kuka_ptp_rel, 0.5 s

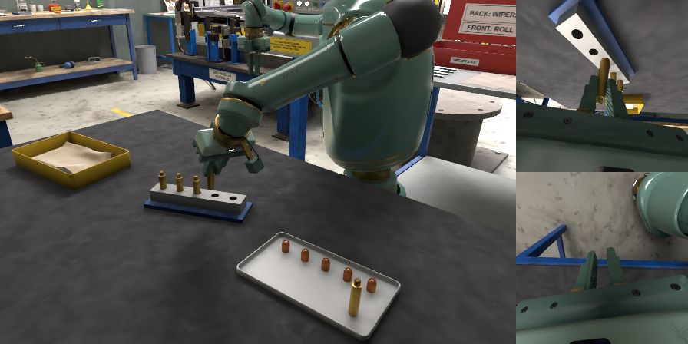R joints 97 59 -69 130 142 -130 49, 420 -238 194, 1 0 -100, -94 35 -1, 16. L joints 55 111 -65 117 140 -43 -55, 410 448 123, 41 -40 -82, 77 64 8, 15. Torso joints 194. Base. Camera 204 1190 486, 13 -89 -44, -99 -14 0

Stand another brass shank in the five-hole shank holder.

L: PTP_REL {A1 6.07, A2 -1.46, A3 -11.16, A4 1.30, A5 8.22, A6 7.71, A7 -10.75}
L: GRIP(0.1)
